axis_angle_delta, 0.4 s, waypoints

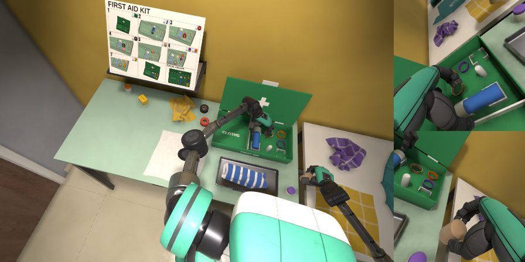R 473 -207 143, 12 1 -99, 99 3 12, 33, tips 16 21 124, 24 70 125, 6 69 125, -10 43 56, -22 42 51. L 623 77 111, 1 0 -100, -30 95 0, 72, tips 15 -4 124, 24 -90 125, 7 -90 125, -10 -40 66, -22 -39 59. Base. Camera -14 181 1019, 45 18 -87, 46 -89 5

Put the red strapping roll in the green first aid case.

right position: 0.0 0.0 0.0; gripper: 1.8; thumb: 0.2 2.0 -0.5; index: -0.1 -1.0 -0.3; middle: 0.0 -0.8 -0.3; ring: -0.1 0.0 0.0; little: 0.1 -0.1 0.0
left position: -2.2 11.2 2.5; rotation: 0.00 0.02 1.00 26.0; gripper: 7.3; thumb: 0.0 0.1 0.0; index: 0.0 0.0 0.0; middle: 0.0 0.0 0.0; ring: 0.0 0.0 -0.1; little: 0.0 0.0 0.0
base: 0.0 0.0 0.0
